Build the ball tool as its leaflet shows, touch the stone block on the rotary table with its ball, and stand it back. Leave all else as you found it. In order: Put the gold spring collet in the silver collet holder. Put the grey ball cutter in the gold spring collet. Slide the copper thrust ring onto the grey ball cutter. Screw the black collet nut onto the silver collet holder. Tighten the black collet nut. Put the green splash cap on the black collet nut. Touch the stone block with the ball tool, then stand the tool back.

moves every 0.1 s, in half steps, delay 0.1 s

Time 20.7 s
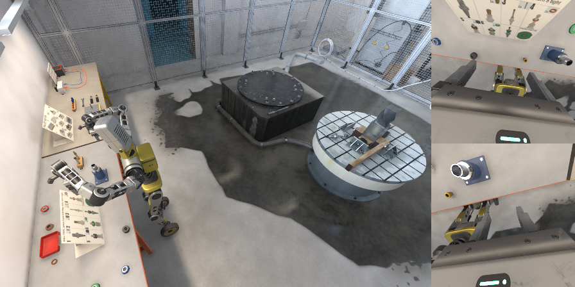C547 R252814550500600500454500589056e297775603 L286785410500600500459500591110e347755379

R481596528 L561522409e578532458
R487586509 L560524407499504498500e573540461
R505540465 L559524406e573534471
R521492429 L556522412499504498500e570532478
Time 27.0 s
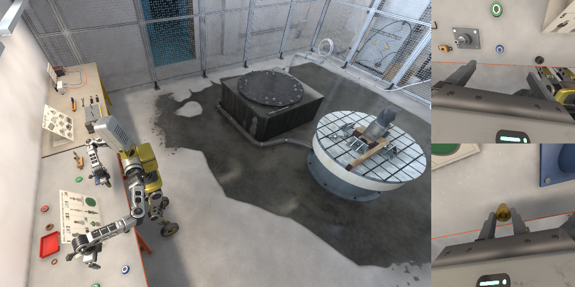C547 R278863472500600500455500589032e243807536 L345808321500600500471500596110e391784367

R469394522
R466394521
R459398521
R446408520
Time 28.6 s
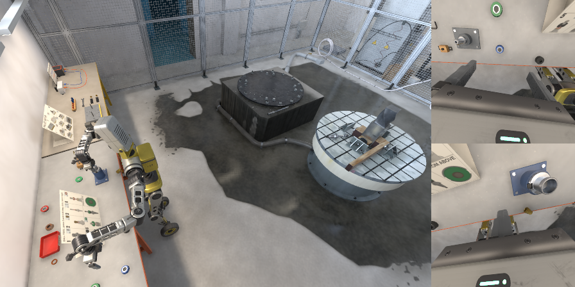C547 R261833480500600500455500589000e244792548 L345808321500600500471500596110e391784367

hold
R506500513500494497540
R514504531502488496540
R524522552504480495540
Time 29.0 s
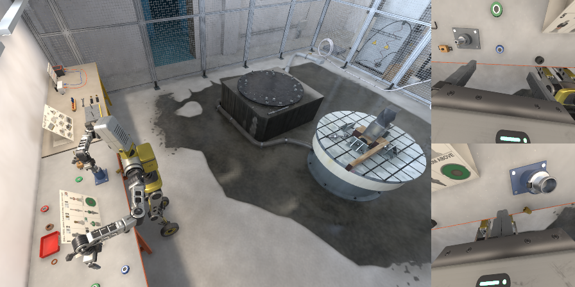C547 R262833483501600501451500587030e244793551 L345808321500600500471500596110e391784367

R531544566505472494530
R533562572506466491500
R532570570508462490500
R530576564510460490500
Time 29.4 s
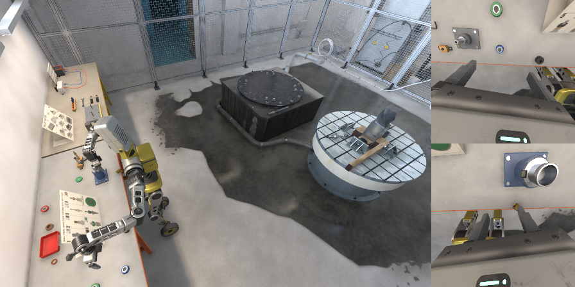C547 R269845497507600506431500573060e248800563 L345808321500600500471500596110e391784367

R528582561509460492500
R523586554510462493500
R521590548510466493500e516532523
R517590539509466496500e511532509
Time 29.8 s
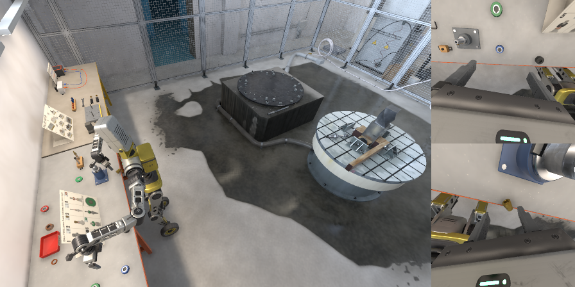C547 R274864509509598516414500551060e252808571 L345808321500600500471500596110e391784367

R512586531509468496500e507532503
R508566521508476497500
R505542514503486498500
R502520506502492499500
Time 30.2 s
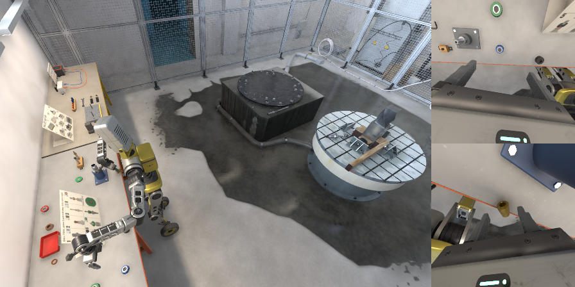C547 R276879515508597523406500533060e253813571 L345808321500600500471500596110e391784367

R501506502
hold
hold
R500510500500502500500
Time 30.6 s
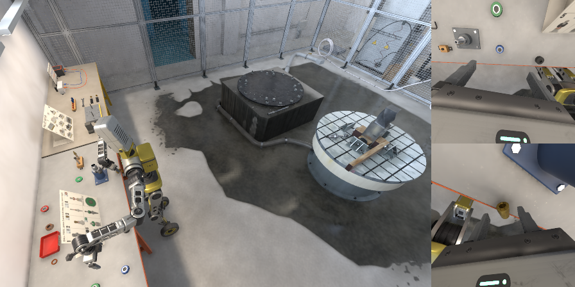C547 R276879515508597523405500532060e253814571 L345808321500600500471500596110e391784367

R500524500500504500500
R502532499
R500532497498502501500
R499530498
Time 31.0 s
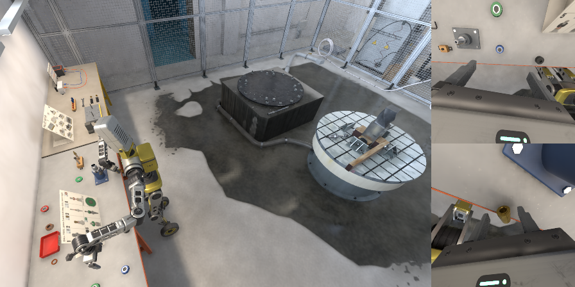C547 R276886514508597522406500535060e253816570 L345808321500600500471500596110e391784367

R500524500
R500514500
R500504500
hold
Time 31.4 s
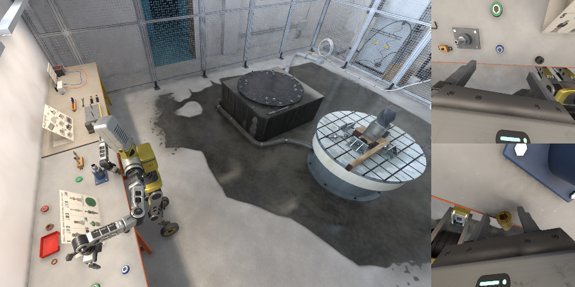C547 R276888514508597522406500535060e254818570 L345808321500600500471500596110e391784367

R500498500500500500460
R500500500500500500460
R500500500500500500460
hold
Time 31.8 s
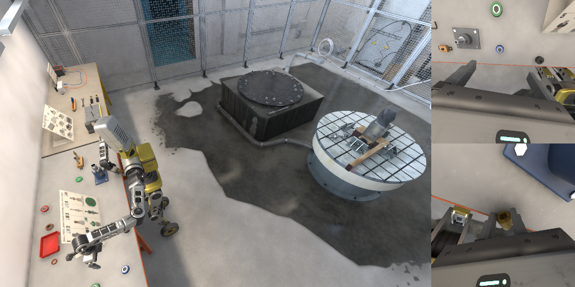C547 R276888514508597522406500535032e254818570 L345808321500600500471500596110e391784367

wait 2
R500484500
R499466498500502500500
R495444496500514503500
R491430494500528503500
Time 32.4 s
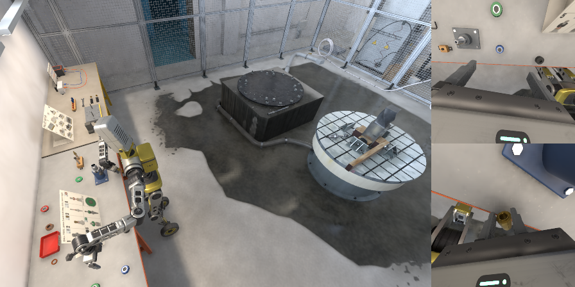C547 R276879514509597521409499541032e254815571 L345808321500600500471500596110e391784367

R487430492497550502500
R482440488493566505500
R479446488493574507500
R478446486495576506500
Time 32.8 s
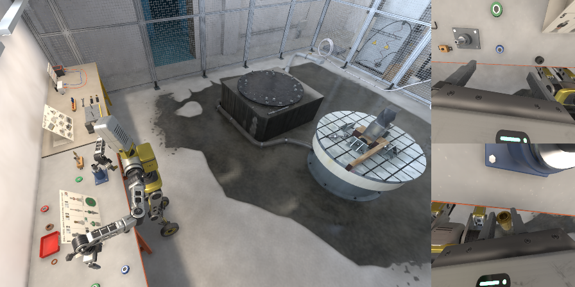C547 R272868512512598513434499575032e255809576 L345808321500600500471500596110e391784367

R477446484495576506500e508468519
R475446486496576508500e506470513
R476444487497576509500
R476444490500576510500
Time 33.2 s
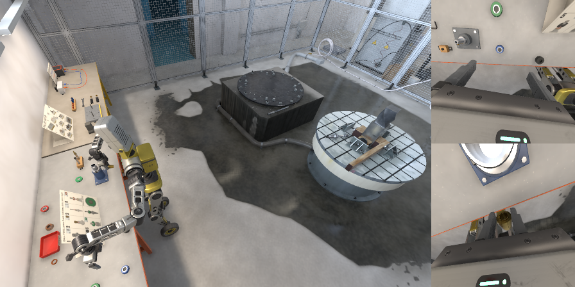C547 R267856509511599502485500599032e257803580 L345808321500600500471500596110e391784367

R476446490501576509500
R475444488501574509500
R473442489505570514500
R474440494510564522500
